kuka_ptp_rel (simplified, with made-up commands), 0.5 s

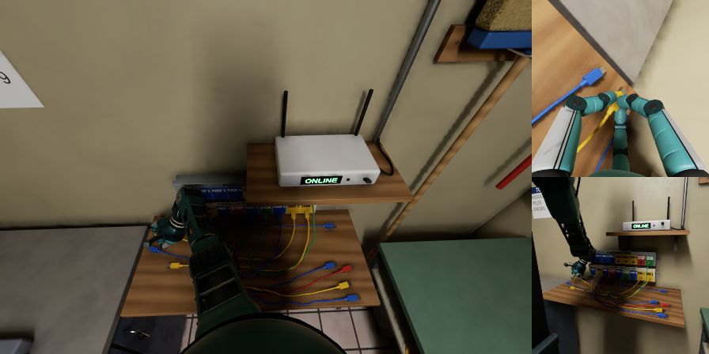R joints -25 41 45 36 -96 -3, 534 370 943, 25 69 -68, 90 9 43, 7, tips 0 -15 152, 2 1 150, -15 9 152. Torso joints 779. Base. Camera 110 -2 1678, 68 -2 -73, -3 -100 0

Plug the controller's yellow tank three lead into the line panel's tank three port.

PTP_REL {A1 -0.01, A2 -0.13, A3 0.32, A4 0.01, A5 -0.16, A6 0.12}
GRIP(0.0)
SET_thumb({thumb_x 0.0, thumb_y 1.1, thumb_z -0.2})
SET_index({index_x -0.5, index_y -0.7, index_z 0.9})
SET_middle({middle_x -0.9, middle_y -1.1, middle_z 0.9})
